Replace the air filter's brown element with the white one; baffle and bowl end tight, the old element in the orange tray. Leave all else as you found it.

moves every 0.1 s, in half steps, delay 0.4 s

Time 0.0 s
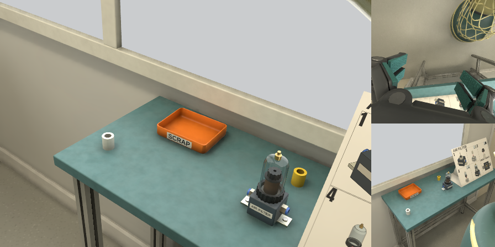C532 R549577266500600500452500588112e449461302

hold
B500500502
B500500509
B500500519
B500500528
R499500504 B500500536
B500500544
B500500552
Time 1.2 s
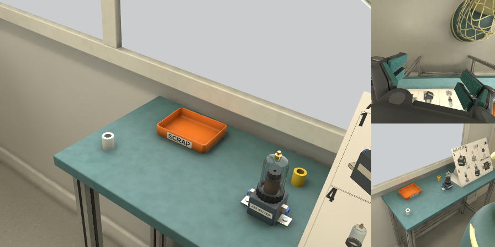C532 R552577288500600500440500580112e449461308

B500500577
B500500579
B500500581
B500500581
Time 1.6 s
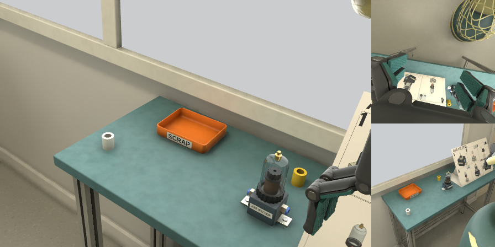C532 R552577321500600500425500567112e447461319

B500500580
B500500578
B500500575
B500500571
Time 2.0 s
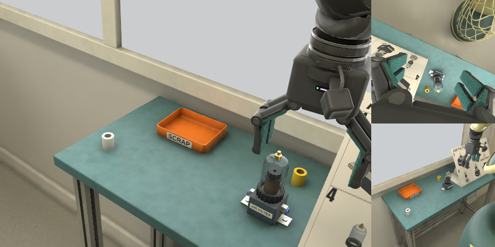C532 R544577359500600500411500546112e442461331

B500500566
B500500560
B500500553
B500500546
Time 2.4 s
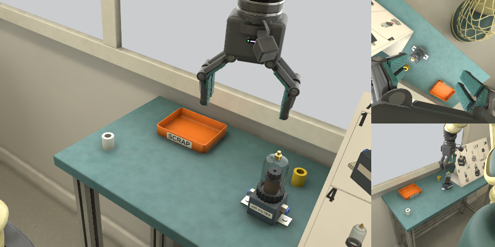C532 R527577392500600500403500525112e434461342

B500500538
R501500498 B500500529
B500500520
B500500512
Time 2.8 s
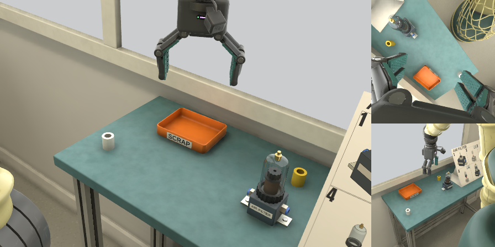C532 R509577414500600500400500507112e426461349

R502498499
hold
R501500498
hold
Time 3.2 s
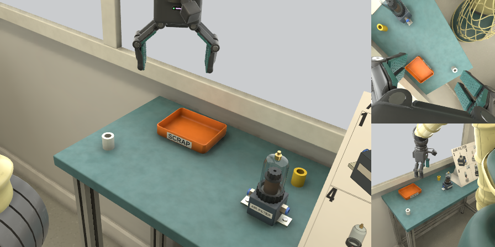C532 R500577422500600500400500499112e422461351

hold
R509502496500538500460e485508523
R521504494500578500460e481514536
R529506494498594499461e494512534
R539508488500596500500e507508533
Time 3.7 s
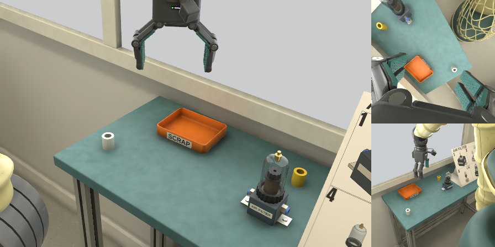C532 R500577423500600500400500499112e422461352

R546510486500596500500e507510540
R548510485500596500500e506514545
R548510485499596498500e505516547
R547510482499596498500e504516549
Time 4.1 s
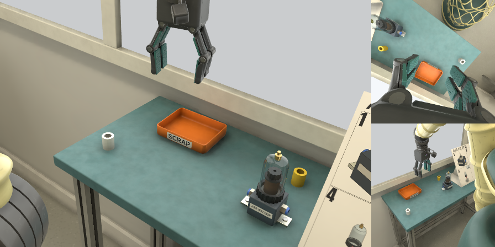C532 R504578422500600500410500545069e420463357

R546510478500596500500e506520552
R544512477500594500500e506520550
R545512476499594498500e502526557
R542510471499596498500e505526554
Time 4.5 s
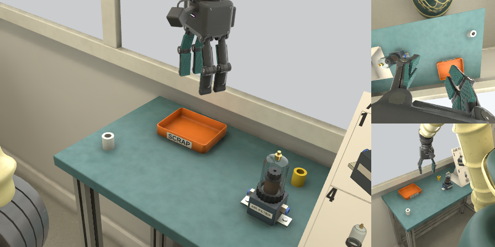C532 R514580418500600500464500593070e422465366

R540510470500596500500e512520545
R539512466500600500500e512526553
R540514462498604499500
R537514459498604499500
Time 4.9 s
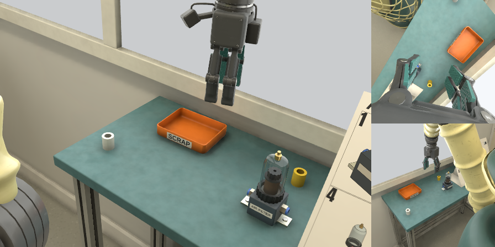C532 R524582413500600500535500594070e423470378

R536512456499604498500
R534510454499606498500
R532510455498606499500
R530514455498606499500e524560574
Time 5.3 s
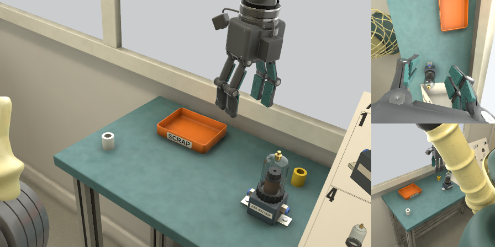C532 R533585406499600500590501543070e426476390

R528516454498604499500e527564572
R521516464498580499500e526550553
R512514479498548499500e518530532
R505508489501522498500e510516517
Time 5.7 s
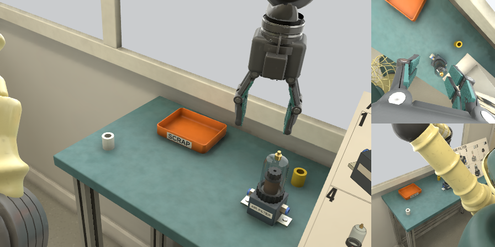C532 R541587396500600500593501464070e429487406

R502504494e502506507
R498500499500500500500
hold
hold
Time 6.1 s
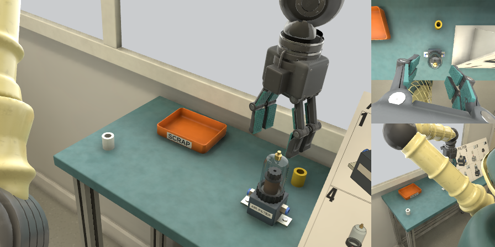C532 R546591389499600500557500418070e435497417

hold
hold
hold
hold
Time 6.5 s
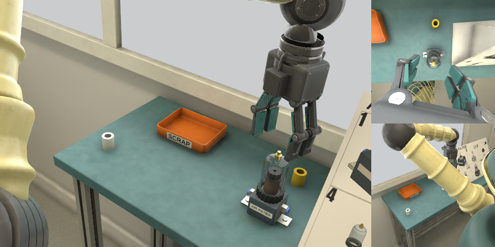C532 R546591388500600500554500416070e435498418

hold
R503522503
R507544504
R506556502
R500560500
R496566499
R498568499
R500558500e522522519
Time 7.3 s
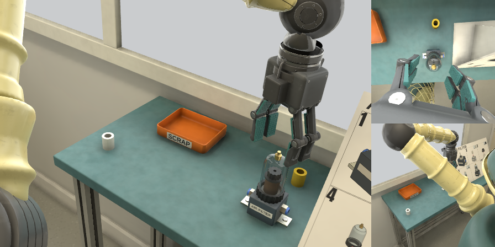C532 R547596389500600500555500416070e437499419

R501540498e514520517
R498524499e510510509
R498516499e507502504
R498510499e504502501
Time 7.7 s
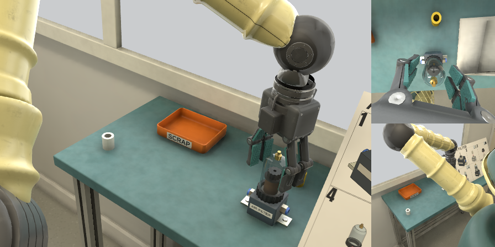C532 R547610389500600500555500416070e443502423

R500506500e502502501
R500502500e502500501
R500500500500500500460
R500500500500500500460
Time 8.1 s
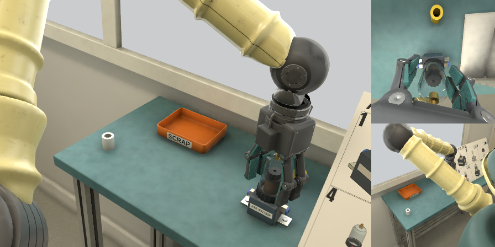C532 R547617389500600500555500416070e446505425

R498500499500500500460
R498498499500500500460
R498498499500500500490
R498498499500500500490
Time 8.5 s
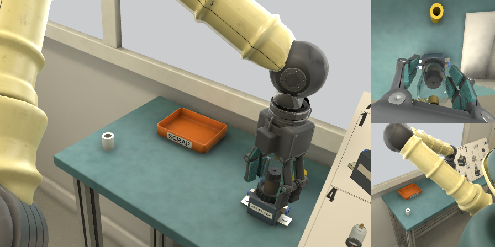C532 R547618389500600500555500416069e446505425

R498498499500500500490
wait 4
R498498499500498500500
R498498499500488500500
R498498499500452500500
R498498499500414500500
R498498499500396500500e521436444
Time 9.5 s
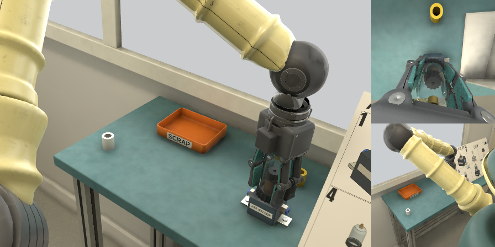C532 R547618389500600500555500416047e446505425

R498498499500392500500
R498498499500394500500
R498498499500394500500e531438428
R498498499502394501500
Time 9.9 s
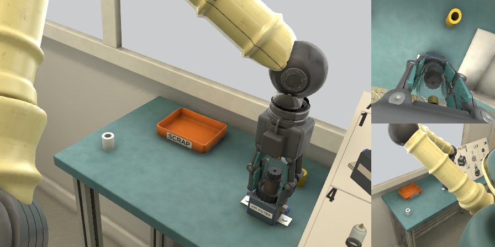C532 R547618389500600500585500447047e448499420

R498498499501396502500
R500498500501396502500
R499498502501396502500
R499498502501396502500
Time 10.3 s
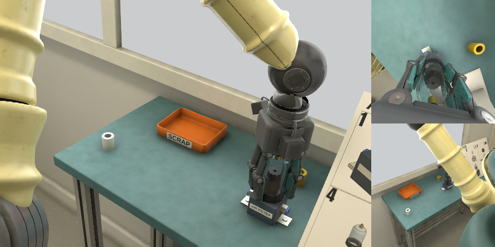C532 R547618389501600499597500524047e454485406

R499496502501396502500
R499496502499396502500
R499496502500404500500
R499496502502440501500
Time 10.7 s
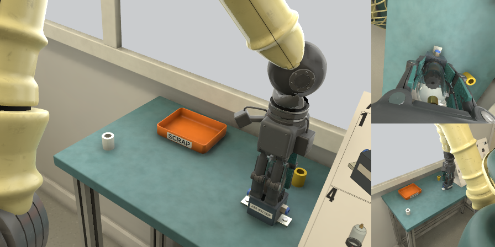C532 R547618389501600500551500586047e464473388

hold
hold
R499496502500500500500
hold
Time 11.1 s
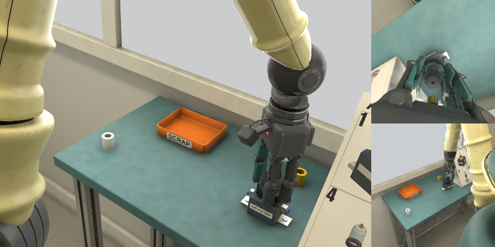C532 R547618388501600500481500598047e475466369

R499496502500502500513
R500496500500512500500
R498496499500526500500e483506522
R498500499500560500500
R499502498500594500500
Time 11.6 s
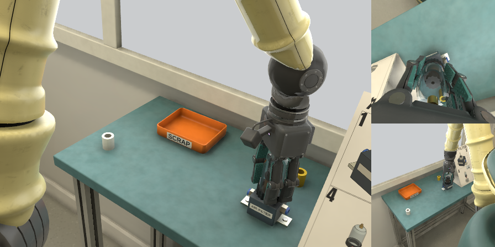C532 R547618388500600500477500597047e476465367

R500500500500608500500
R500500500500608500500
R500500500500608500500
R500502500500610500500e449558596
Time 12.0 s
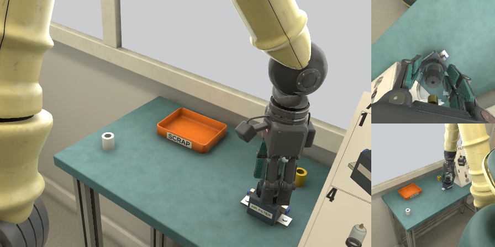C532 R547618388500600500510500599060e472467372

R500502500500608500500
R498500499500608500500
R500500500498608499500
R500500500498608499500
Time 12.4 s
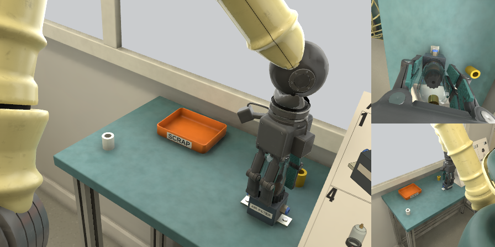C532 R547618388500600500581500559060e461475392

R499502502501610498500e471572571
R498502499501610498500
R498500499500608500500
R500500500500608500500e485568552
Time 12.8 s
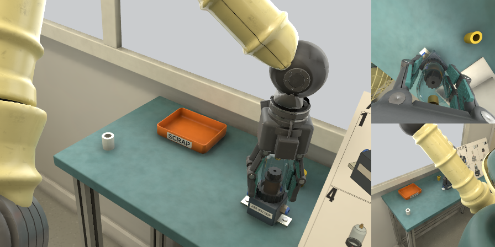C532 R547618389500600500598500480060e452490411

R501502498500610500500
R500502500500600500460e490562541
R500500500500554500460
R500498500500496500460
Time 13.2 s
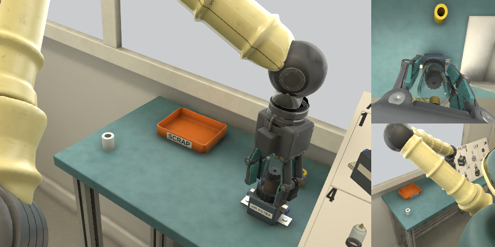C532 R547618389500600500551500414060e446505425

R498500499500442500490
R498498501500406500490e509446463
R498498501499392502490
R498498499499388502500e519432449
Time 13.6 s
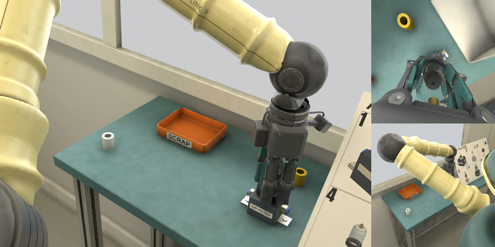C532 R547618389500600500499500400046e444517433

R498498499500388500500
R498498499502388501500
R498498499501388502500e528430431
R498498499501390502500
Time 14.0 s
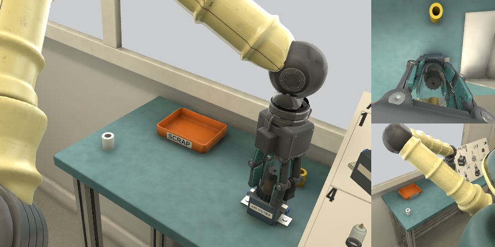C532 R547618389500600500563500422046e446507426

R498498499501390502500
R498498499501390502500
R498498499501390502500
R498498499499390502500e549444410
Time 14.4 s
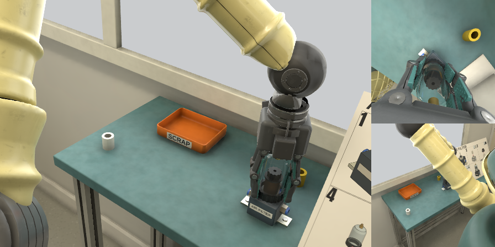C532 R547618389501600499600499495046e451492413

R498498499499390504500
R498498499499390504500
R498498499499390504500
R498496499499400502514
